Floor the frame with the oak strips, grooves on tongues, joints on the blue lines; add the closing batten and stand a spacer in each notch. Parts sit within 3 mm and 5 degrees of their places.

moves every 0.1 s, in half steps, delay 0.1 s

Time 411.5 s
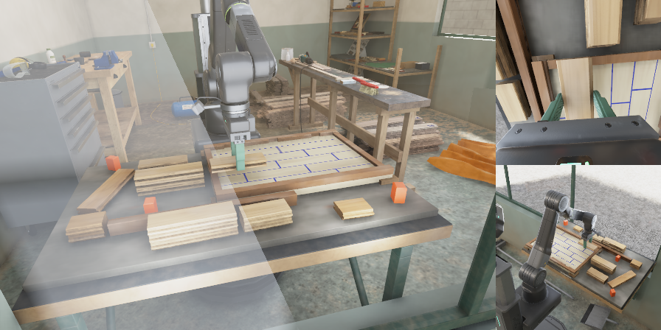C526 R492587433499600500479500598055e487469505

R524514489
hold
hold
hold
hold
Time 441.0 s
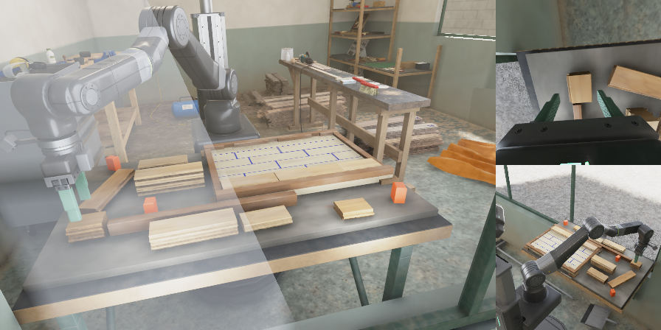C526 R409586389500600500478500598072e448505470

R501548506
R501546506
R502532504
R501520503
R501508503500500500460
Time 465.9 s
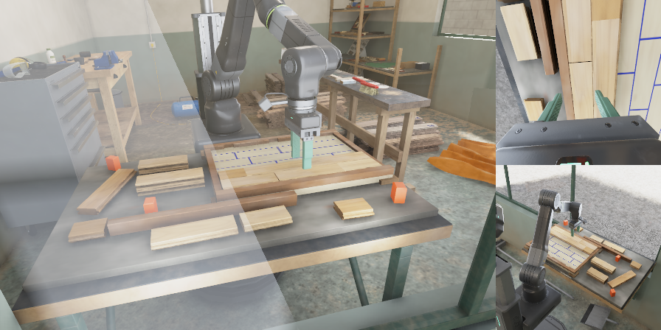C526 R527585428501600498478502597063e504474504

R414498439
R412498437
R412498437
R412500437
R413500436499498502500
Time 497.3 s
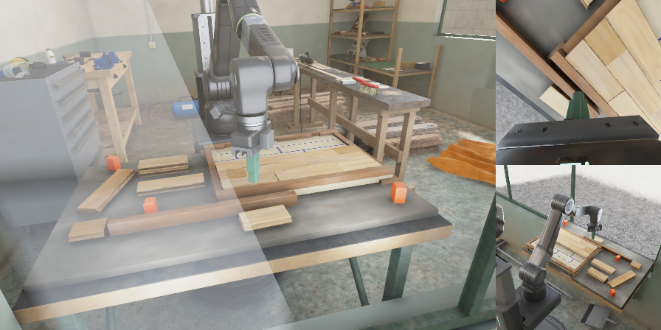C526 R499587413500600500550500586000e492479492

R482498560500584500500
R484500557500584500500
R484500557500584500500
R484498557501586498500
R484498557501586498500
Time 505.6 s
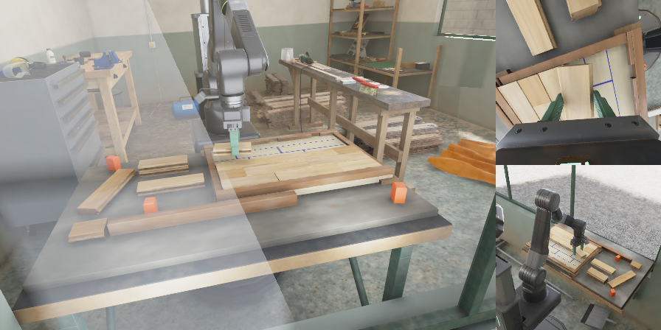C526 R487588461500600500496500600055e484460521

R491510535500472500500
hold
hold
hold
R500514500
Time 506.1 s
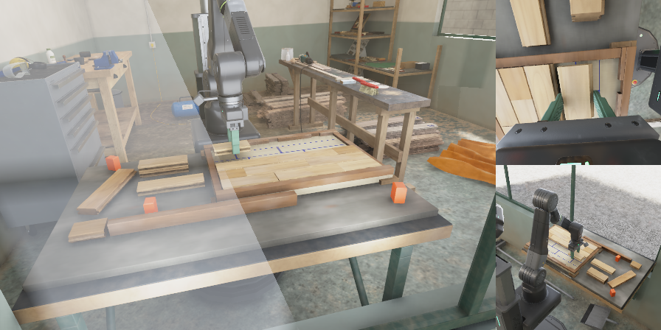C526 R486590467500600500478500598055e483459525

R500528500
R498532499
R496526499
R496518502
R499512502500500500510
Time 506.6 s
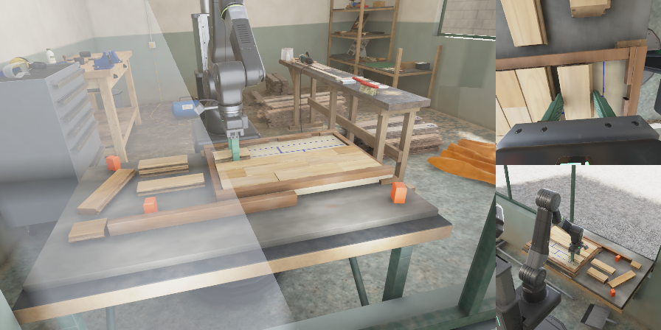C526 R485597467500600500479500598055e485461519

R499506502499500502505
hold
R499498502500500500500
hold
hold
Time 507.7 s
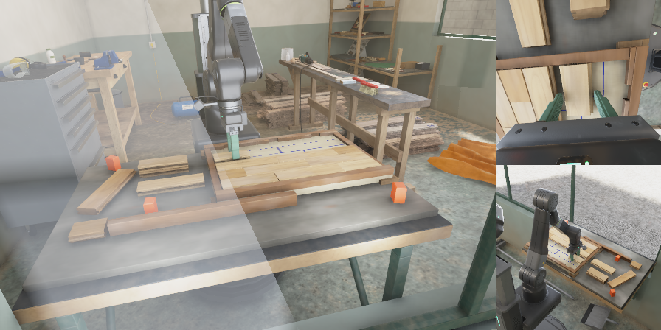C526 R485594466502599489479511597060e483459525

R509500461
R508502462
R505502477
R502500489
R501498496497500501500
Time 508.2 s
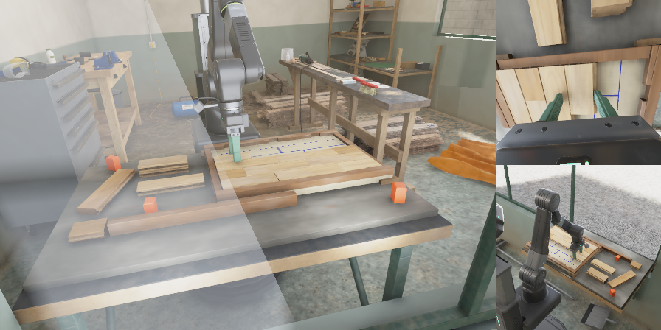C526 R487594459503599488479513597061e484460521

R501498496
hold
hold
R501488503
R497476508
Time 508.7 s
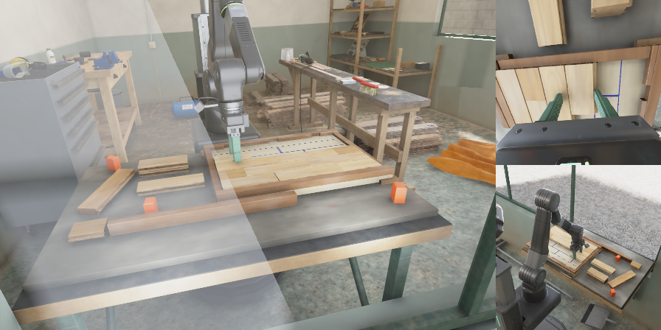C526 R487594459502599487479513597061e484461521

R488468504
R474466492500500500512
R450472474
R429482463504500501500
R415492458511500502500
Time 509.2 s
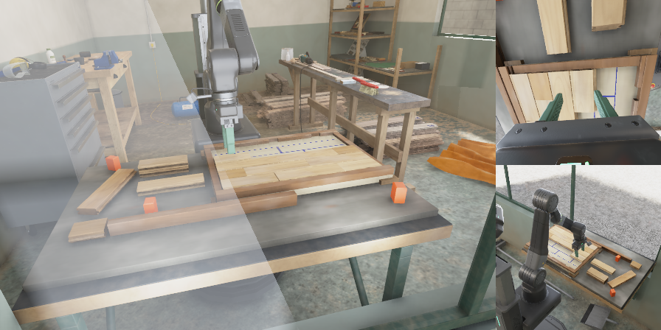C526 R481586457503599487479514597060e480458526

R415496458512500503500
R415500458512500503500
R415502458512500503500
R416510457509500504500
R421518460505500503500
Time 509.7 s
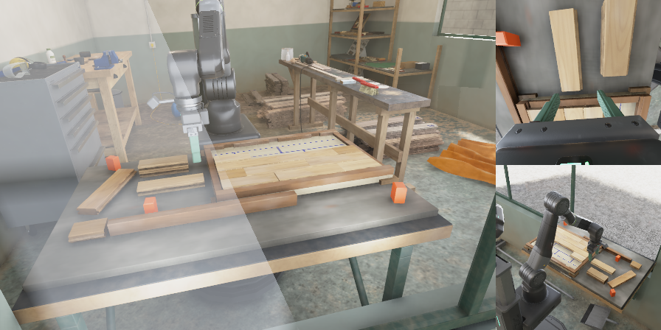C526 R458586446501600497479503598072e472463513

R437522468
R455522478
R476514489
hold
hold
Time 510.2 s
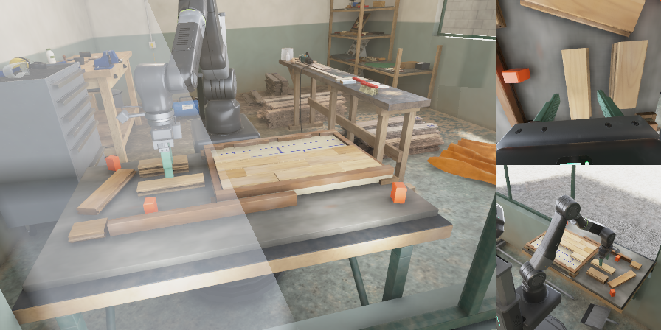C526 R443591438500600500479500598072e466469503

hold
hold
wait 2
R503496502
hold
R501498503
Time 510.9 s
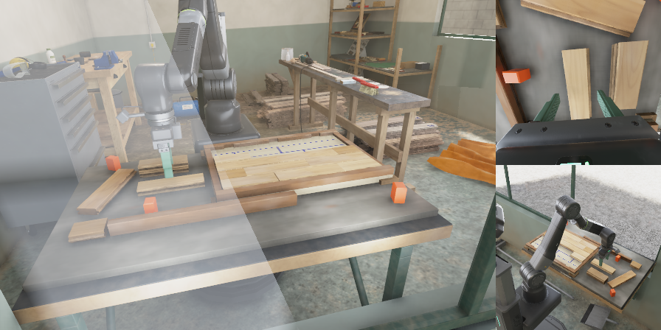C526 R444591438500600500479500598072e466469503

hold
hold
R501524503
R499548504
R499552504
R499542502500502500500
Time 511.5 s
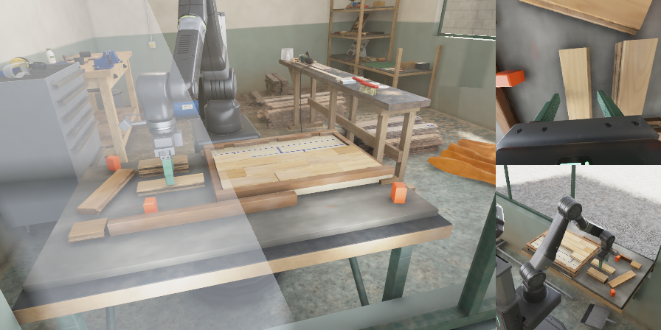C526 R444597438500600500479500598072e466471500

R501526503
R501514503500500500500
R501504503
hold
hold
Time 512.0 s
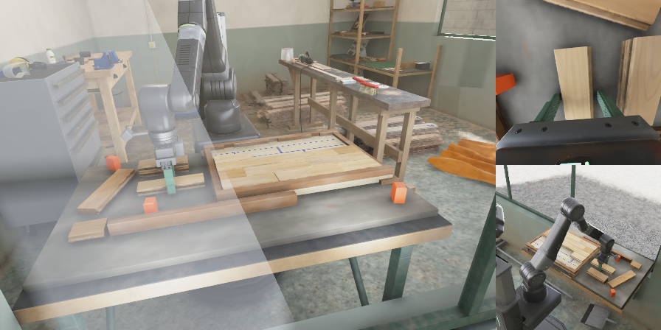C526 R443603438500600500479500598072e465474496

R502498501500500500460
R502498501500500500460
R502498501500500500460
hold
R501500503500500500460
R501500503500500500490
R501486503500500500490
R501462503500500500490
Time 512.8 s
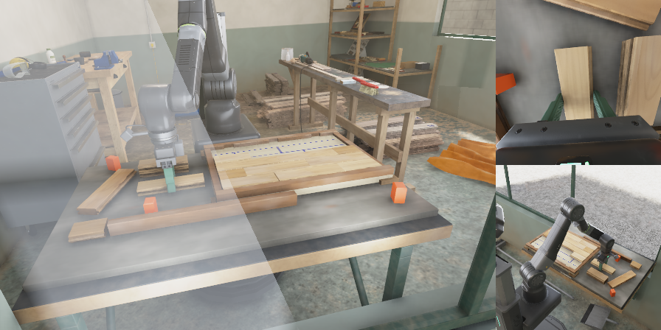C526 R444603438500600500479500598055e465474495

R510438507
R529424514
R556434527
R582462539
R596486546
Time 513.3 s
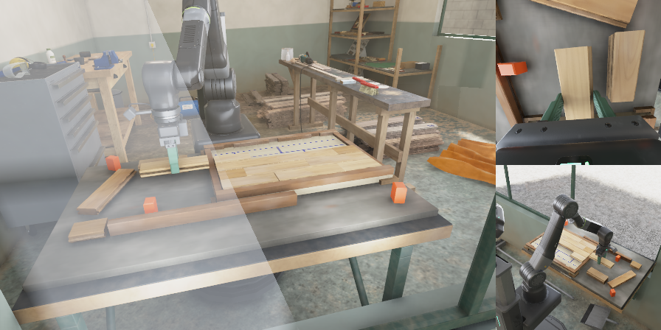C526 R449588441500600500479500598055e469467506

R601496550
R600496551
R600498551
R600498549
R600498549
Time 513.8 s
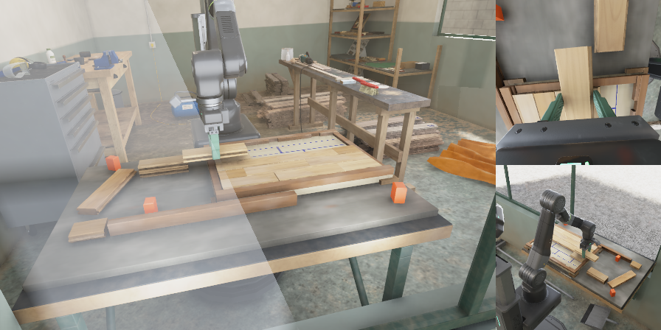C526 R476587454499600500479500598055e480461518

R600498549
R600500549
R600502549
R600506549
R589510544
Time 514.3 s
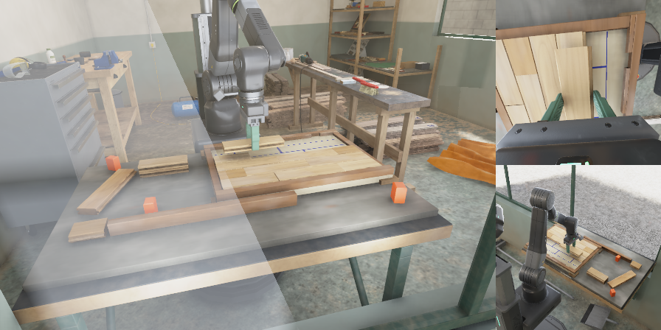C526 R502587466499600500479500598055e489459526

R571514534
R545512522
R519506510
R503500502
hold
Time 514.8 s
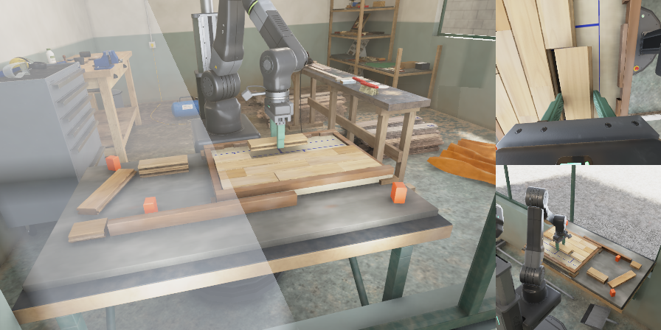C526 R518590474500600500479500598055e496460529

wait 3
R497498501
hold
R497498501
hold
hold
R499512502
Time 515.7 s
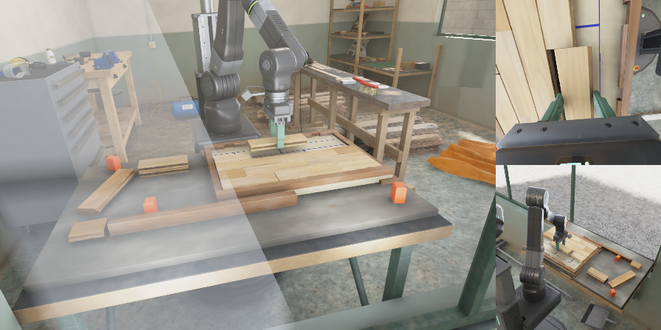C526 R518590474500600500479500598055e496460529

R499524502
R497528501
R494524501
R494518501
R497514501500500500510
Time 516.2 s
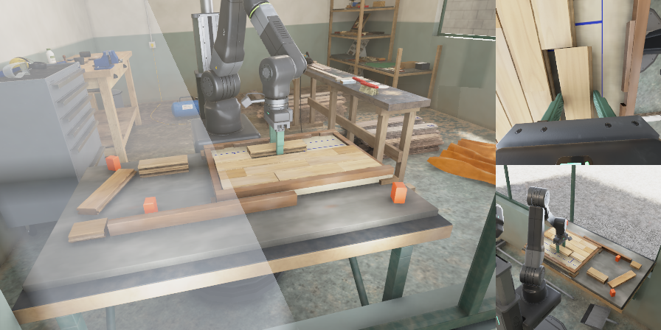C526 R517595474500600500479500598055e498462525

R500506500500500500504
hold
R499500502
hold
hold
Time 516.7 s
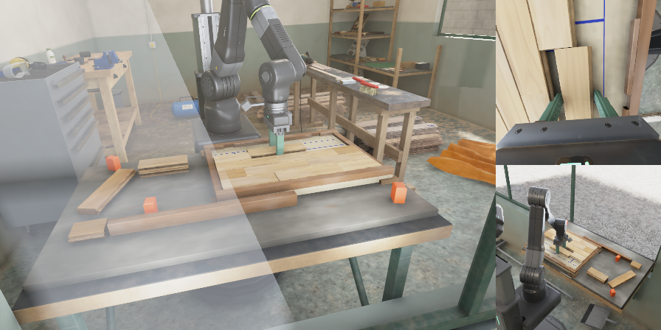C526 R517597474500600500479500598059e499463523

R499496502498500499500
R499486502489500498500
R499476502479500496500
R500478500479500496500
R500486493486500496500
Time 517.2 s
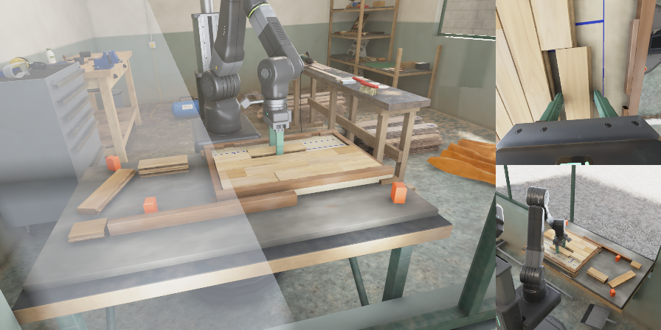C526 R517595474501600493479507598059e497461528

R505494474
R507500459
R506502461
R505500474
hold
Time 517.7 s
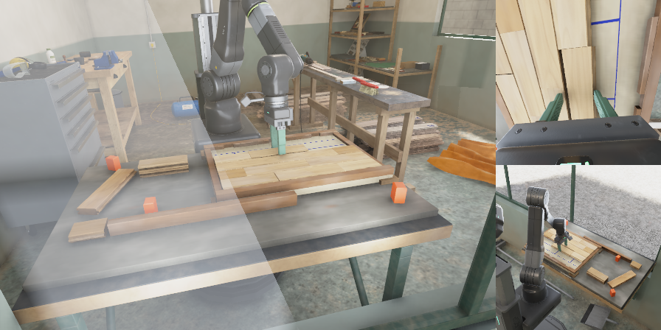C526 R519593467503599487479513597060e497461526

R501498496
hold
hold
R499488504
R496476509
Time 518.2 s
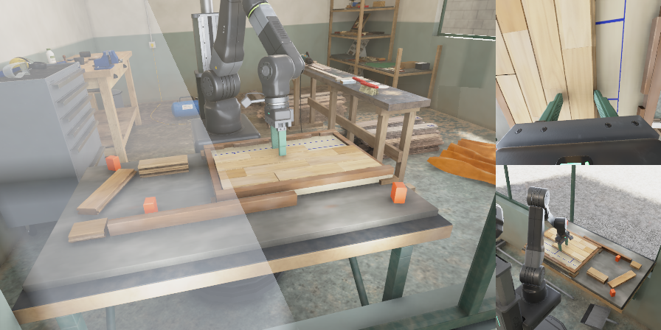C526 R519593466503599488479513597060e498462525

R487462508
R473458504499500502513
R443462499502500501500
R414474496504500501500
R398486495509500501500
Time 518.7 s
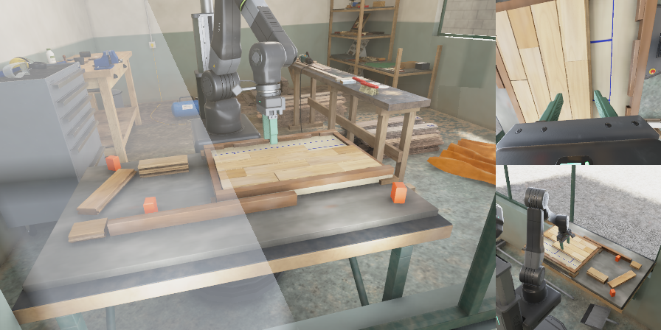C526 R510584467503599488479513597059e491458532

R394494497511500502500
R394498497512502503500
R394500497511502505500
R395500496509500504500
R395500496508500503500
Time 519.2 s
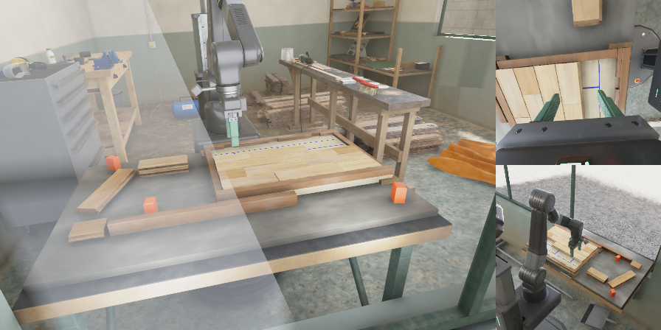C526 R482583466501600497480503598072e481457531

R395500496
R396500494
R396500494
R395502493501502503500
R395506493
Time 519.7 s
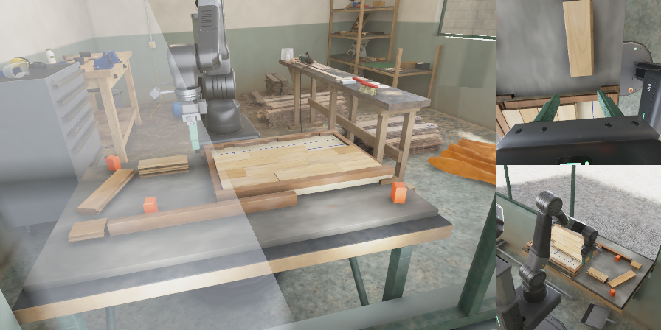C526 R455583465501600500480500598072e472457527

R399508494
R417512496
R438514495
R468510498
hold
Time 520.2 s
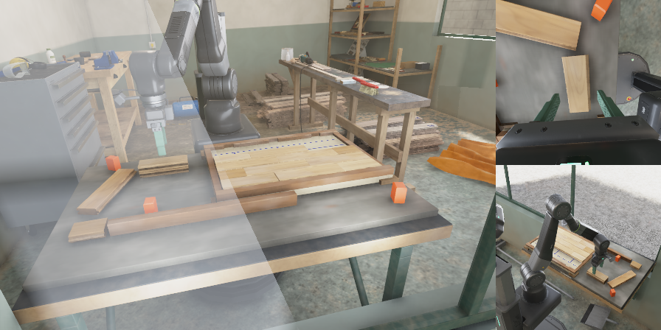C526 R433586463500600500481500598072e463460520

hold
hold
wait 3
R503500502
hold
R502498501
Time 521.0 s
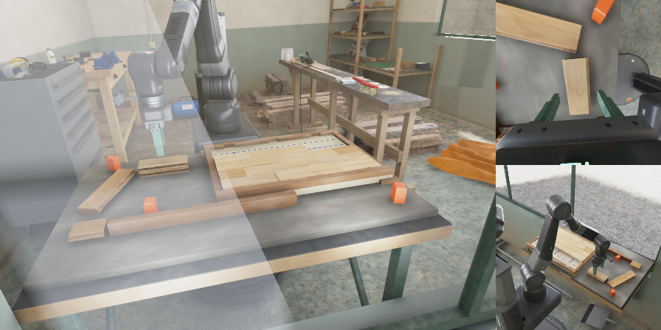C526 R433586463500600500481500598072e462460520

hold
hold
R502524501
R500548500
R500554500
R501542503
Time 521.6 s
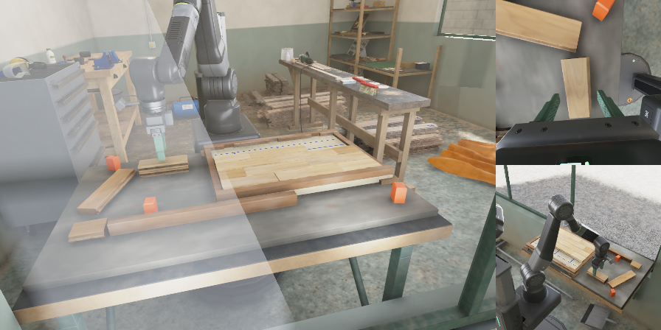C526 R433591463500600500481500598072e461462516

R501526503
R501514503
hold
hold
R502500501498500499460
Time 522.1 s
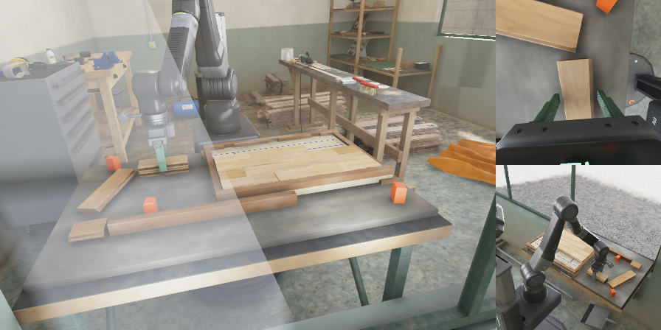C526 R433598463500600500481500598072e460465511

R502500501498500499460
R501498503500500500460
R501498503500500500460
R502498501500500500490
R500498500500500500490
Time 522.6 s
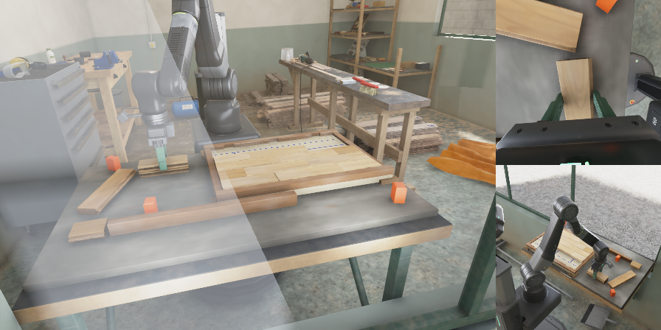C526 R433598463500600500481500598055e460465511

R502494501500500500490
R506474502
R518452502
R551446502
R583454504
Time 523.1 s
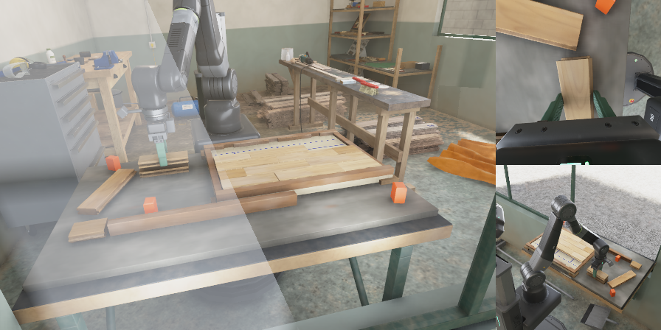C526 R435593463500600500481500598055e462463515

R604470506
R612486509
R613496510
R613500510
R612500511
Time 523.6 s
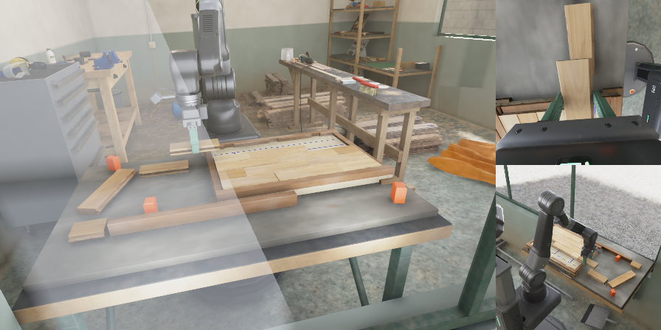C526 R460587464500600500481500598055e473458524

R613500514
R612500516
R612500516500498500500
R611500517
R611500520
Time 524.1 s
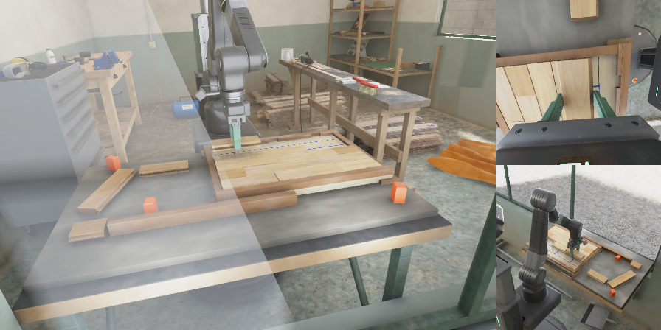C526 R490587467499600500480500598055e484458528

R611500520
R610500522
R609500524
R611498525499498497500
R611500525
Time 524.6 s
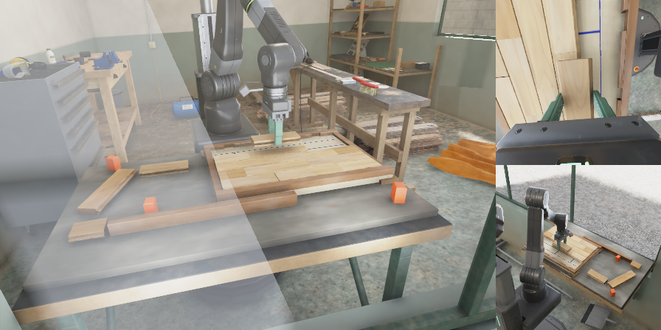C526 R519587473499600500480500598055e495459530

R608502528
R607504530
R603508529
R587512524501500498500
R563514517
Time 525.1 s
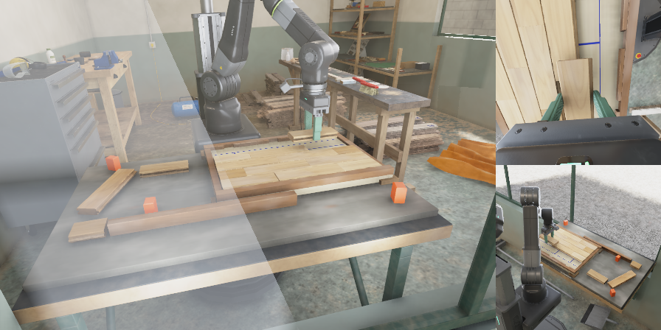C526 R548588480500600499479501598055e508463532

R531508511
R508502505
hold
hold
hold
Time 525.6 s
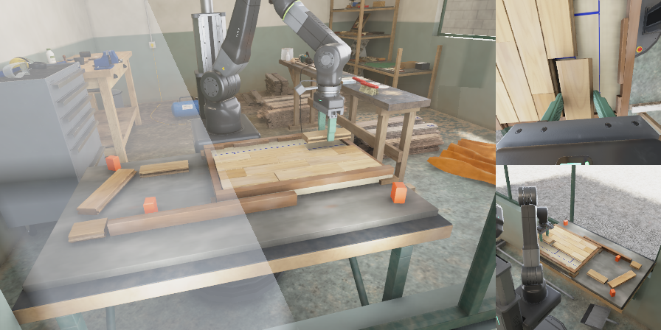C526 R557590482500600500479500598055e513465531

hold
R496498499
hold
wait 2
R497512501
R496526499
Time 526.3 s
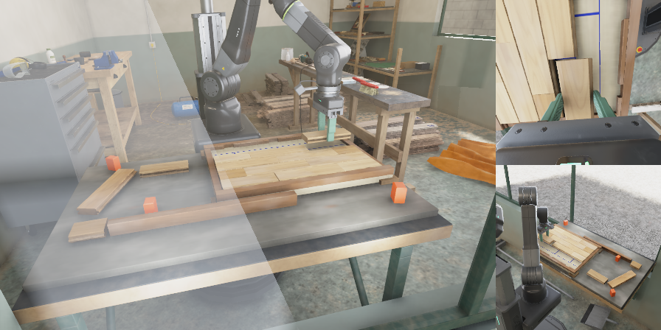C526 R556590482500600500479500598055e513465531

R496530499
R494526501
R494518501
R494512501500500500510
R497504501500500500504
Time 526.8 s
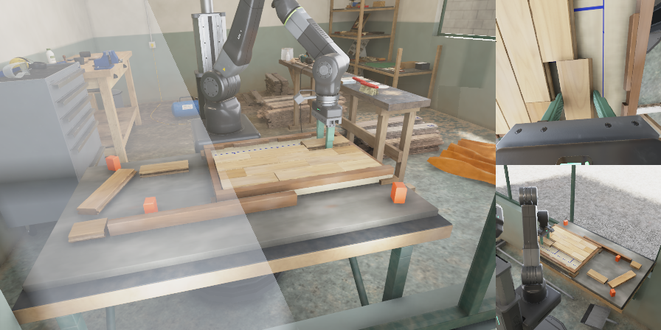C526 R556597482500600500479500598055e517468529

hold
hold
hold
hold
R497498501498500499500
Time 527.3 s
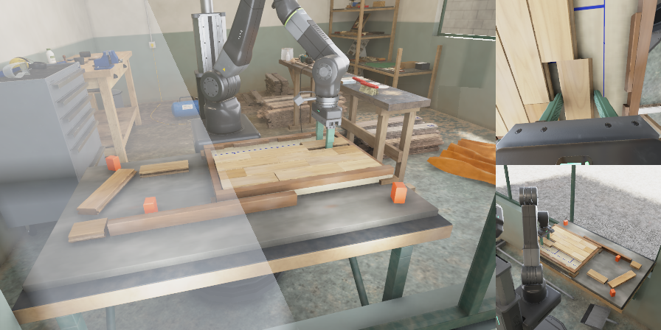C526 R555597482500600500479500598059e517468528

R499486502489500498500
R499474502482500495500
R498474499480498494500
R498486492485500497500
R505496474
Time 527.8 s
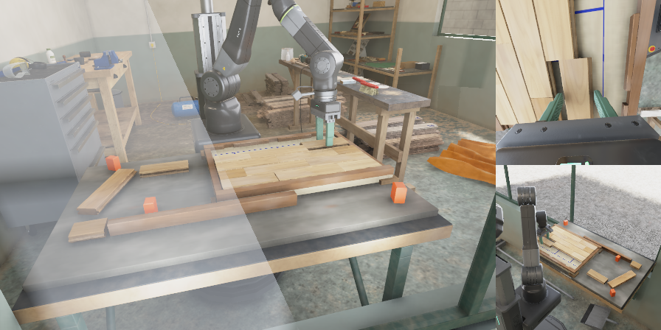C526 R555594482503599490479511597059e514465533

R507500459
R505502463
R502500475
hold
R501498496
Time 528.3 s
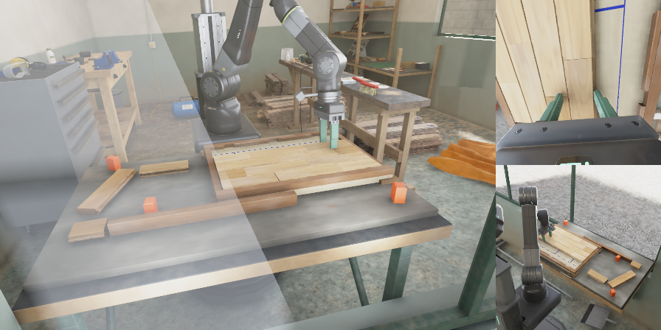C526 R557594475502599487479513597060e516467529

hold
hold
R498488503
R496476507
R481464500
R462462485498500499513
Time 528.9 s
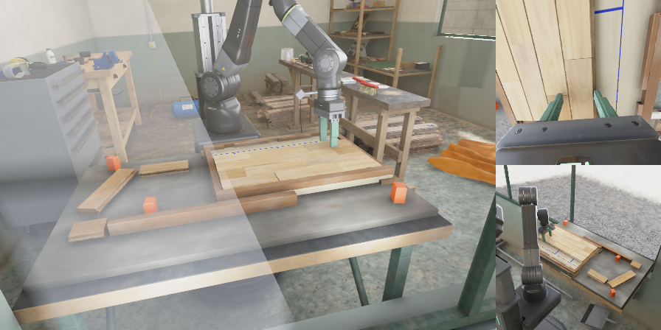C526 R557591475502599487479513597059e514466531

R430470461501500498500
R404482446504500501500
R391492440508500503500
R389498439512500503500
R389500439512500503500
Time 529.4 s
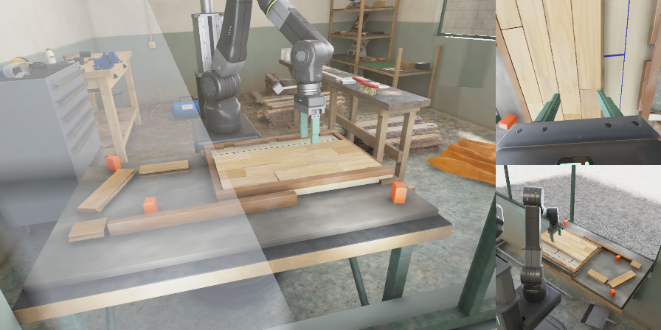C526 R538585465503599490479511597072e503462528

R389500439512500503500
R392498439509500504500
R390500438505500503500
R390500438503500502500
R390498438
